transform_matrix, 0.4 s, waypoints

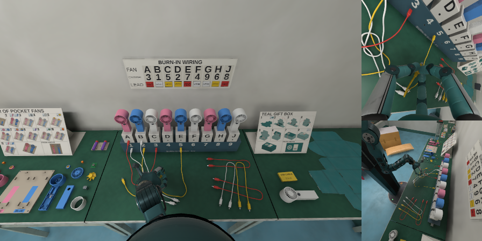R 417 90 141, 67 -33 -67, -9 -92 37, 2, tips 0 -13 151, 1 1 146, -11 6 151. Base. Head 0 46. Camera 111 0 817, 70 0 -72, 0 -100 0
matrix: 0.740 -0.088 0.666 0.417 0.188 -0.925 -0.331 0.090 0.645 0.371 -0.668 0.141; gripper: 0.002; thumb: 0.000 -0.013 0.151; index: 0.001 0.001 0.146; middle: -0.011 0.006 0.151
base: 0.000 0.000 0.000
head: 0.001 0.798

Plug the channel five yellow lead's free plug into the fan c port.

matrix: 0.740 -0.088 0.666 0.417 0.188 -0.925 -0.331 0.080 0.645 0.371 -0.668 0.181; gripper: 0.003; thumb: -0.001 0.006 0.140; index: -0.006 -0.004 0.141; middle: 0.011 -0.014 0.132
base: 0.000 0.000 -0.001
head: 0.005 0.800
